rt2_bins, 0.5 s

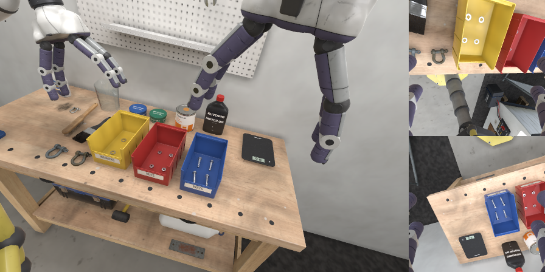R 572 0 1356, 0 0 -100, -40 92 0, 202, tips 29 -117 235, 29 116 235, -29 116 235, -29 -116 235. L 402 571 1181, 16 -35 -92, 73 -58 35, 202, tips 29 117 235, 29 -117 234, -29 -117 234, -29 117 234. Camera 285 -151 1532, 57 54 -62, 77 -62 16

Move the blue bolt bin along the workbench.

0 128 128 128 128 128 128 0 128 128 128 128 128 128 128 128 128 128 128 128 142 91 112 121 126 124 0 128 128 128 128 128 128 128 128 128 128 128 128
